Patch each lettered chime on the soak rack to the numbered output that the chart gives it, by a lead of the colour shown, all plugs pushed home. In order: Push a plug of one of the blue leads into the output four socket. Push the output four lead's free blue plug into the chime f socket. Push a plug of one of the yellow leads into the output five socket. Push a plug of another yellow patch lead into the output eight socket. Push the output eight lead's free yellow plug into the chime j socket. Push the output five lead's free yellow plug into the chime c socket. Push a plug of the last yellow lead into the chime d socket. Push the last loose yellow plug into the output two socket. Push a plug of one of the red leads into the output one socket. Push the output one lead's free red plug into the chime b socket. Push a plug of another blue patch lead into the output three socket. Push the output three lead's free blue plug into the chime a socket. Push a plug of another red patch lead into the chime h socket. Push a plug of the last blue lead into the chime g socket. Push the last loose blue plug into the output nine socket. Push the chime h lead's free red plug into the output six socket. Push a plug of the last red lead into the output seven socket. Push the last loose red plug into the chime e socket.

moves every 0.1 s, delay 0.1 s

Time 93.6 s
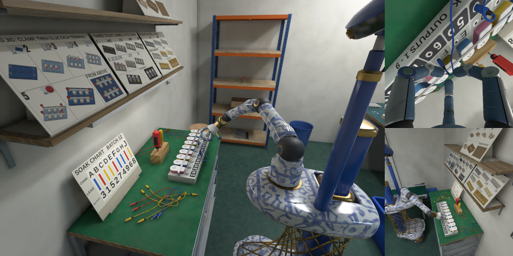C526 R519681579431572496429431486020t500482633i516509633m484509633e601593524

R499480451496502485500
R496487449496503482500
R496491449496503481500
R495494449496502481500
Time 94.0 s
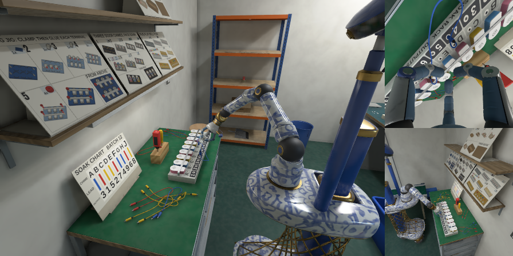C526 R519675559448585495415448493020t500482633i516509633m485509633e592573511

R495496449497503481500
R495497448497503480500
R495498448498503480500
R494499448498504480500
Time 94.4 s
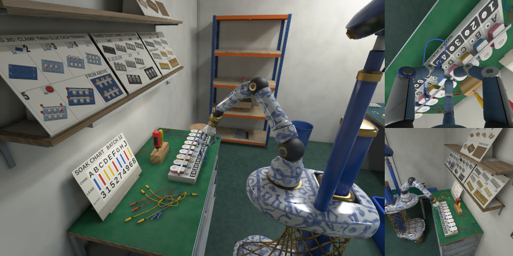C526 R518674538472596493404471498020t500482633i516509633m485509633e578563496

R491500449498504480500
R487500450498504480500
R483500450499504480500
R481500451499504480500
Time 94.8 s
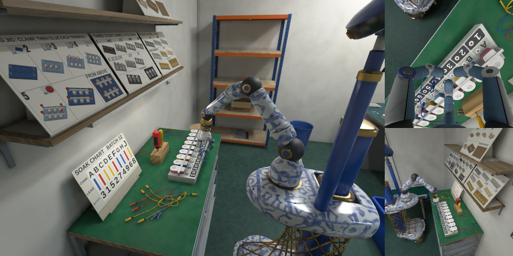C526 R514674517497600492400498505020t500482633i516509633m484509633e565561482

R481502451500504480500
R481503452500504481500
R480504452500504481500
R481506453500503481500
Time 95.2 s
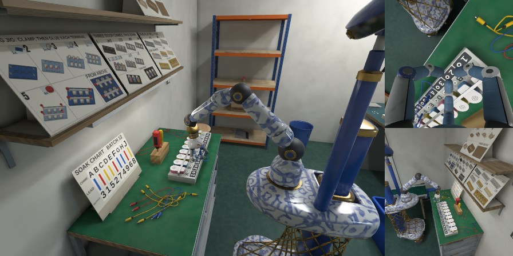C526 R506675497524597491404525511020t500482633i516509633m485509633e551568471

R481511453501503481500
R482516453501503483500
R483522457501503486500
R486528463500502490500
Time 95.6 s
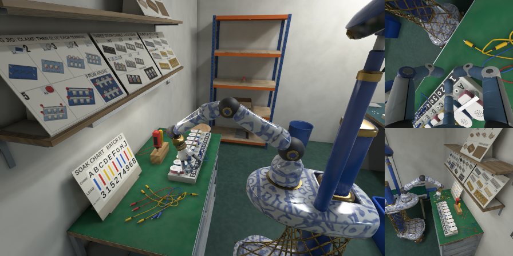C526 R499681478546588491413547516020t500482633i516509633m485509633e537584463

R490528473500501494500
R495524485
R498517494
R499509498
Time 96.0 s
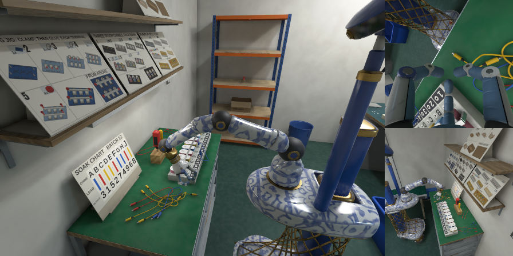C526 R497691470551585491416552516020t500482633i516509633m484509633e532594460

R500504499
R500501500
hold
hold
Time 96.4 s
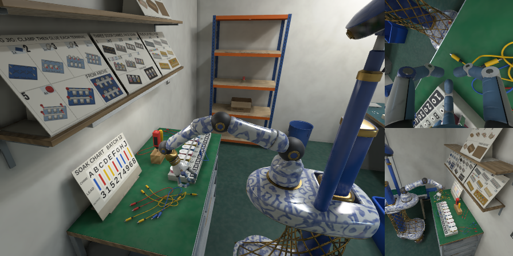C526 R497692470551586491416552516020t500482633i516509633m484509633e532595460

hold
R503510495500499500500
R505520491500497500500
R506525489500496500500
R505524490500496500500
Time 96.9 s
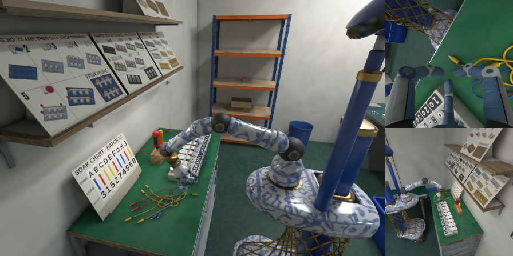C526 R498697468551586492416552514020t500482633i516509633m484509633e531597458

R503521493
R502518496500498501500
R501514499
R500511500
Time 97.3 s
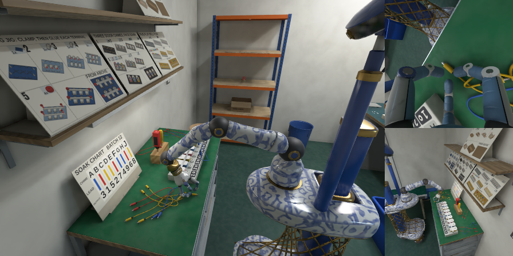C526 R499705466551586494415552511020t500482633i516509633m485509633e530601457

R500509500
R500508500
R500506500
hold
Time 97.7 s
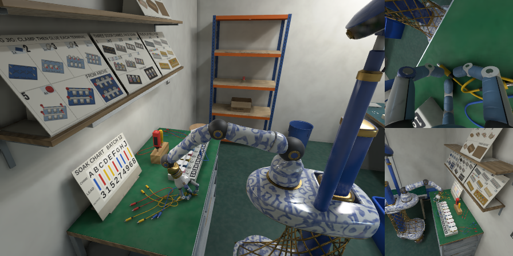C526 R499709466551586494415551511019t500482633i516507632m484507632e529603457

Ri500503501m500503501
Rm500504501
Ri499504501
Ri499505501m500505501
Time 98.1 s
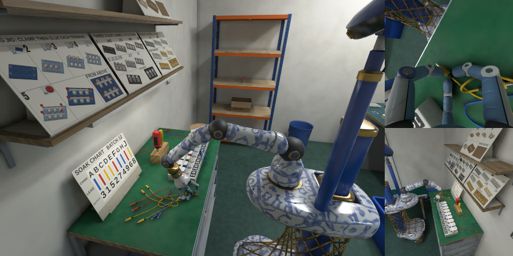C526 R499709466550586494414550511019t500482633i516506632m484506632e529603457

Rt500503500i497502501m502502501
Rt500505500i496500501m504500501
Rt500505500
R502504500t500499500i495500501m505500501
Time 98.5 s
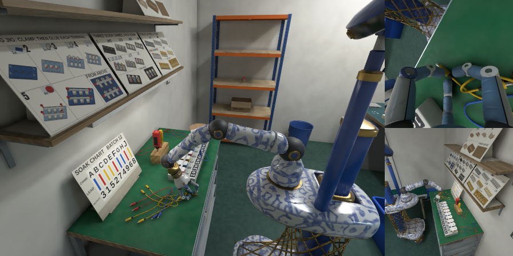C526 R499709466550586494414551511014t500485632i514506632m486506632e529603457

Rt500499500i495499500m505499500
Ri495499500m505499500
Ri495499500m505499500
Ri495499500m505499500
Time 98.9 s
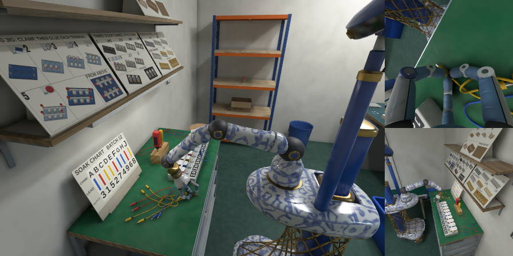C526 R499709466550586494414551511010t500484632i510504633m489504633e529603457

Ri495499500m501502500
Ri495499500
Rt500501500i497500498m503500498
Rt500503499i495499496m507498497
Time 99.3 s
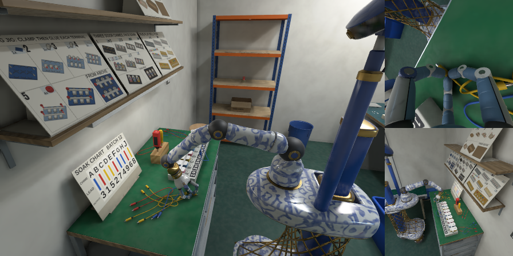C526 R499709465550586494414551511008t500484632i508503633m490504632e529604457

hold
R502500500
R502497500
R502491500
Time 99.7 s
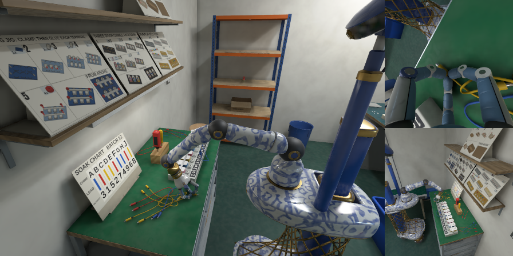C526 R499709466551586494415551511006t500486631i509503633m491503633e529603457

R501486500t500503499i493498495m508498495
R500481500i492497495m508497495
R500478500t500503498i491497494m509497494
R500476500t500503499i490496494m510496494
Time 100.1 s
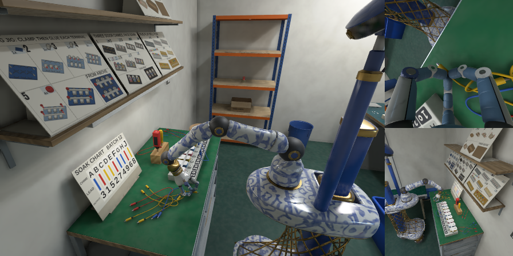C526 R499700465551586494415551511004t500488630i509503633m491503633e531598457

R500477500t500503499i489496493m511496493
R500485500t500503499m511496492
Rt500503499i488496492m512496492
hold
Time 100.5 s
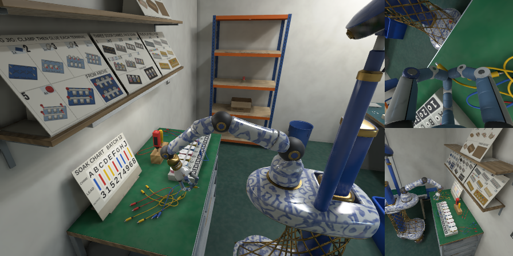C526 R499695465551586494415551511002t500490629i508502633m491502633e532593456

hold
hold
R501489500i488496492
R501477500500500501500t500503499
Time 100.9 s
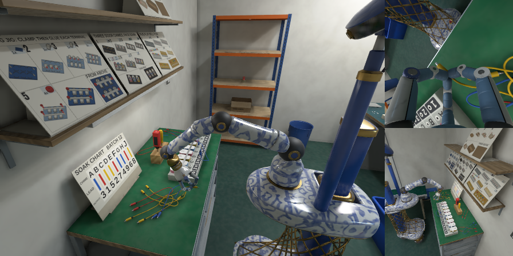C526 R499692465551586494415551511002t500490629i508501633m491502633e532592456

R501469500501500510500
R502467500502500520500
R503467499503500525500
R503471499503500524500
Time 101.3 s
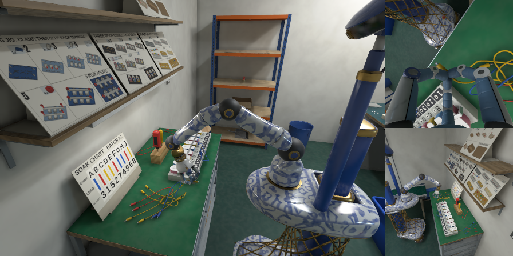C526 R499681465530595496405530512001t500491630i508501634m491502633e544572455

R502482500502500515500
R501492500501500506500i487496491
hold
R499500500
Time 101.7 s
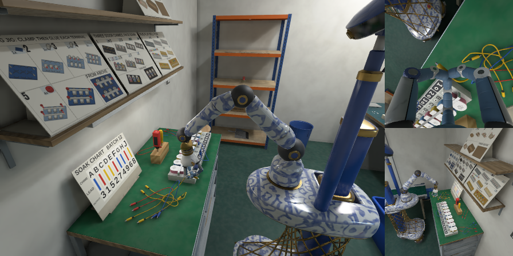C526 R499676465516599498402516512001t500491630i508501634m491502633e551563454

hold
R500500500
R500500498 B500499500
R500500497 B501497500
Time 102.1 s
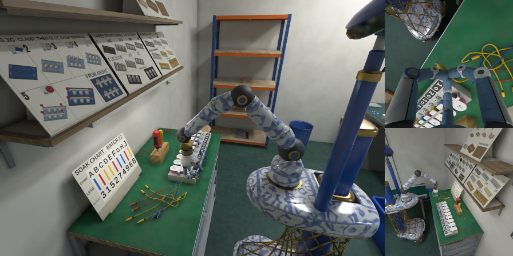C526 R499677465516599498402516512001t500491630i508501634m491502633e551563454

R500500496 B501496500
R500500495 B502495500
R501499493 B502494500
R501499493 B502493500
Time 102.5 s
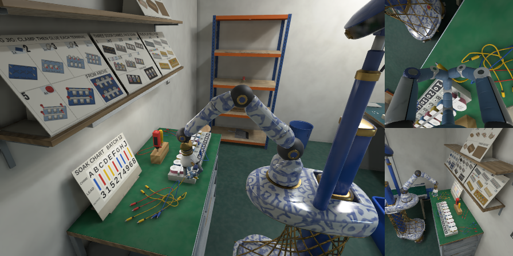C526 R499677465516599498402516512001t500491630i508501634m491502633e551563455

R501500493 B502493500
R501500491 B503492500
R500500489 B503491500
R501500489 B503489500
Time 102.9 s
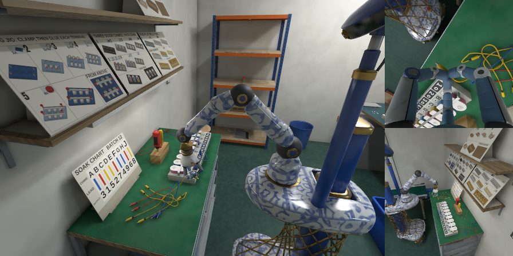C526 R499677465516599498402516512001t500491630i508501634m491502633e551563457

R501500488 B503488500
R501500487 B504488500
R501500486 B504488500
R501499485 B504486500
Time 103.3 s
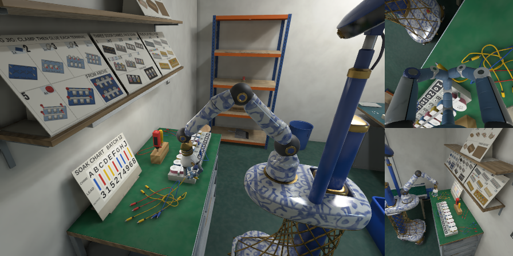C526 R499677465516599498402516512001t500491630i508501634m491502633e551562459

R501499485 B504485500
R501499485 B504485500
R501500483 B505485500
R501500483 B505484501
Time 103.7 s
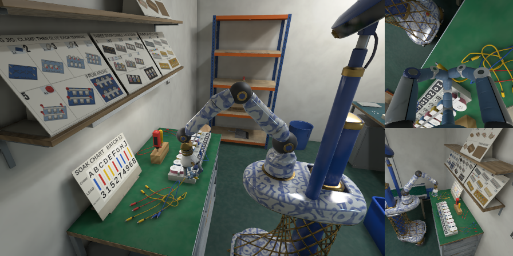C526 R499677464516599499402516512001t500491630i508501634m491502633e551562463

R501500483 B505484501
R502500482 B505483500
R502499482 B505483500
R501499482 B505483500
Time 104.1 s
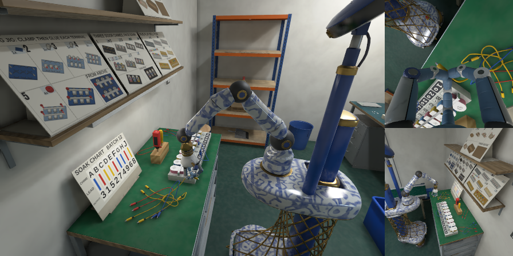C526 R499677464516599499402516512001t500491630i508501634m491502633e551561467

R501499482 B505483500
R501500481 B505483500
R501500482 B505483500
R501500482 B505483500
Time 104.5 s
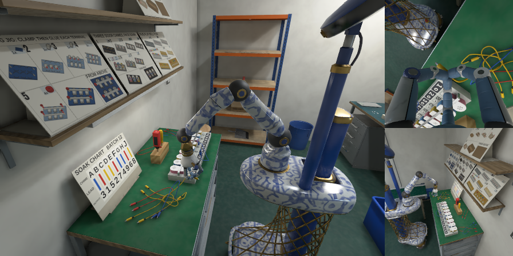C526 R499677464516599498402516512001t500491630i508501634m491502633e551562471

R501500482 B506483500
R502500482 B506483500
R501500482 B505483500
R501499482 B504483500
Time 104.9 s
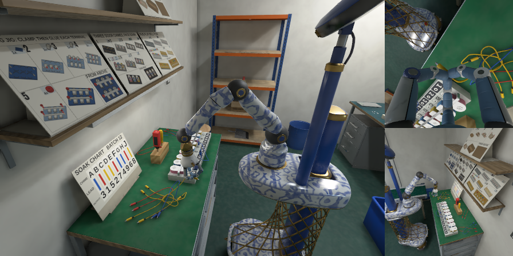C526 R499677464516599499402516512001t500491630i508501634m491502633e550562475

R502499483 B505484500
R501500483 B505485501
R500500484 B505485501
R501500484 B504485500
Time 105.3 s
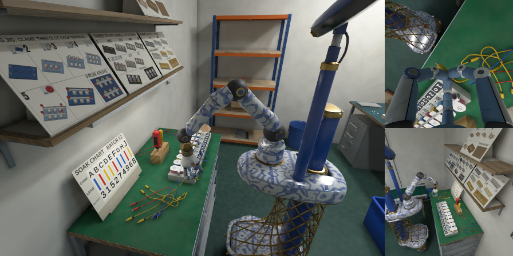C526 R499677463516599499402516512001t500491630i508501634m491502633e550562478

R502500486 B504486500
R501500486 B504487500
R501500487 B504488500
R501500488 B503488500
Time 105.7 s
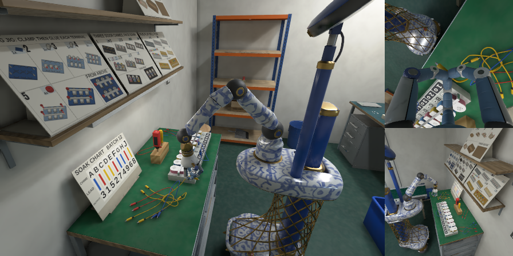C526 R499677463516599498402516512001t500491630i508501634m491502633e550563482

R501499488 B503489500
R501499490 B503490500
R500500491 B503491500
R500500491 B503492500
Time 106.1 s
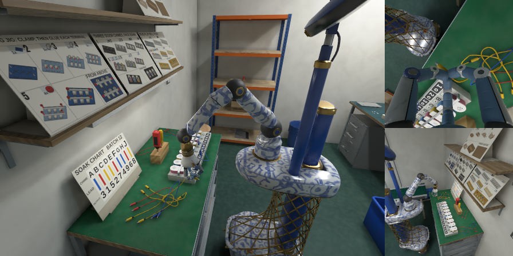C526 R499677463516599498402516512001t500491630i508501634m491502633e550564484

R501499492 B502493500
R501500494 B502494500
R501500495 B501495500
R500500496 B501496500
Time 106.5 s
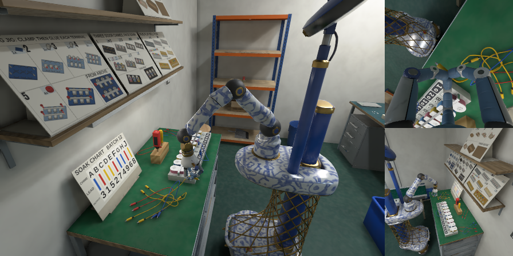C526 R499677463516599498402516512001t500491630i508501634m491502633e549564485

R500499497 B501497500
R500499498
hold
hold
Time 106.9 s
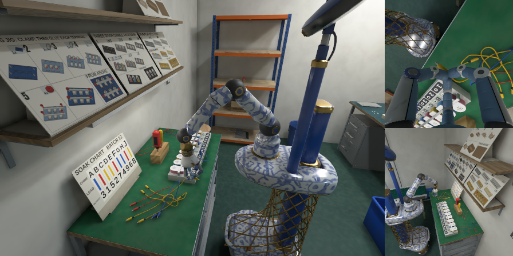C526 R499677463516599498402516512001t500491630i508501634m491502633e549564486

hold
hold
R492484498501502502500
R483469495502505506500
R479460494503509511500
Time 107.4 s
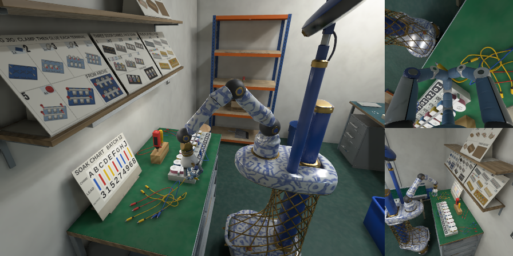C526 R497672462514599499402514514001t500491630i508501634m491502633e551562485

R479460494504512514500
R479459494504514517500
R479460494503515518500
R479459494502515519500
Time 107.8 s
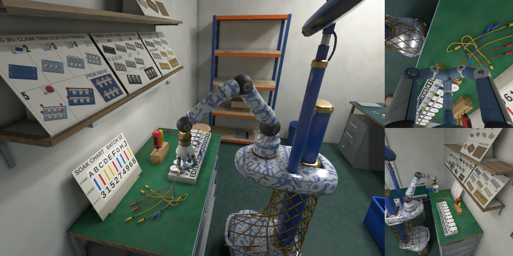C526 R486654460490599504407489534001t500491630i508501634m491502633e561555483

R479459494502515519500
R479460494501515519500
R479460494499515519500m513496491
R479460494498514519500
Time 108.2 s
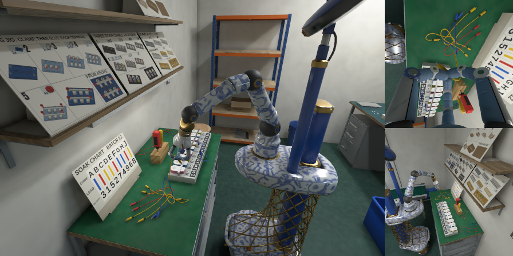C526 R478639458469595509420469551001t500491630i508501634m491502634e570551480

R480460495498514520500
R484459495498513520500
R488458496497512520500
R493462498496510517500
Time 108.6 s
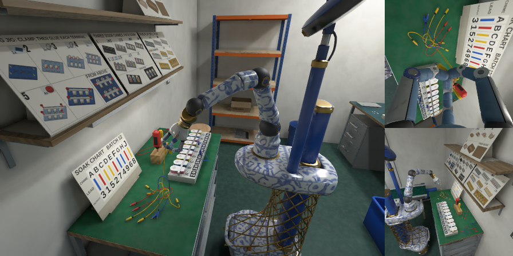C526 R470622456446583514442452566001t500491630i508501634m491502634e577548478

R496469499496508514500
R498476500497507511500
R498481499498505509500
R499485500499503507500
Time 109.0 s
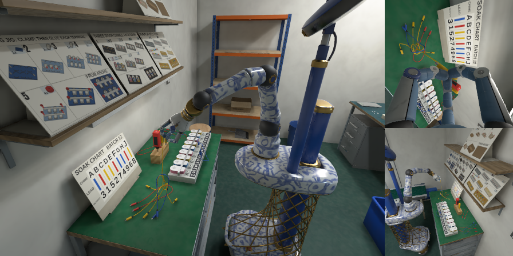C526 R468609455433573516460446574001t500491630i508501634m491502634e582546478

R499486500499502505500
R500487500499502503500
R500489500500501502500
R500490500500501502500
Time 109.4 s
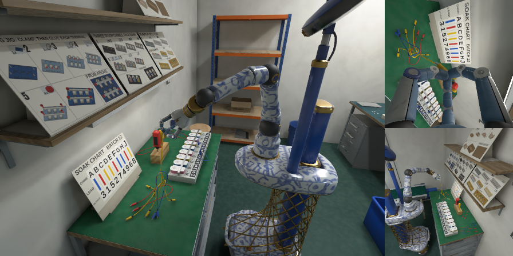C526 R467603455429569517466445576001t500491630i508501634m491502634e584546479

R500490500499501503500
R500490500499501503500
R499490500500501503500
R499490500500502502500
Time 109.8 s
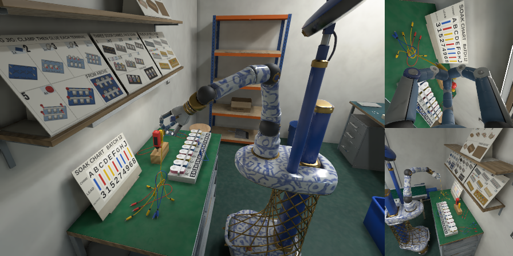C526 R467599455427566517468445577001t500491630i508501634m491502634e585545479

R499490500499502502500
R500489500
R500489500500500501500
R500489500
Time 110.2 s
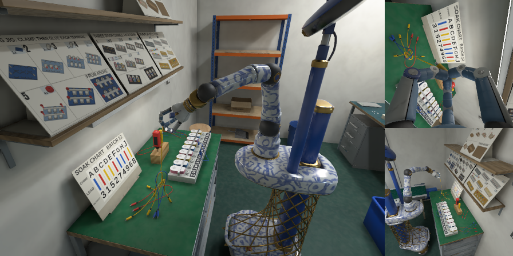C526 R467595455426565518471445578001t500491630i508501634m491502634e586545480

R500487500
R500478500
R499467500
R499458500
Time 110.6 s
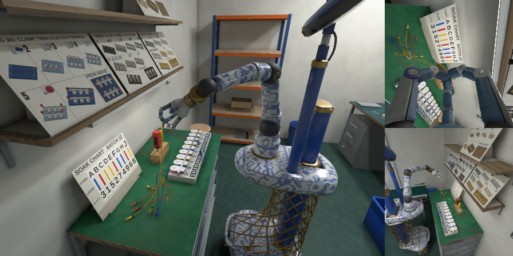C526 R467588455426564518471445578001t500491630i508501634m491502634e586544481

R499456500
R500464500
R500475501
R500486500
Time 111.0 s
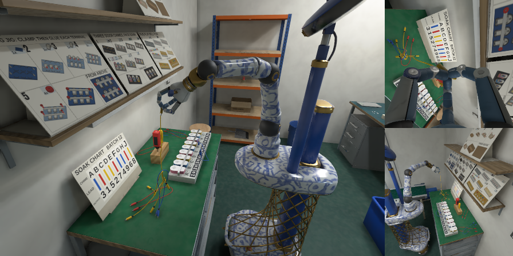C526 R467572455426565518471445578001t500491630i508501634m491501634e584545481

R499492500
hold
hold
hold
